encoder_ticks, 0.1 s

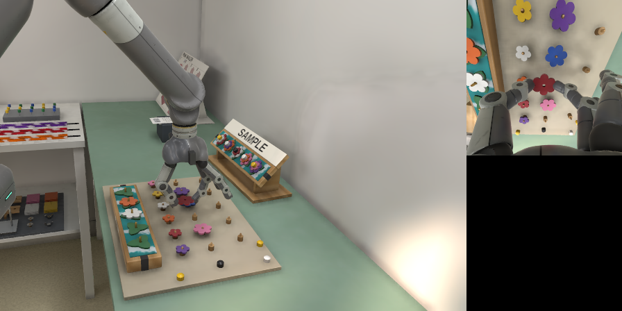R joints -26 30 -1 107 -12 48 -4, 544 230 71, 3 1 -100, 96 29 4, 35, tips 0 -31 175, 30 109 169, 0 27 177, -30 109 168. Torso joints 707. Base. Camera 512 -727 585, 14 92 -38, 99 -13 7
1751,2389,2039,3265,1912,2589,2002,35,0,-31,175,30,109,169,0,27,177,-30,109,168,707,0,0,2048

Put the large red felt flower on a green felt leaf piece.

1685,2345,2017,3319,1919,2583,2133,21,0,-24,174,30,101,174,0,17,174,-30,102,173,707,0,0,2048
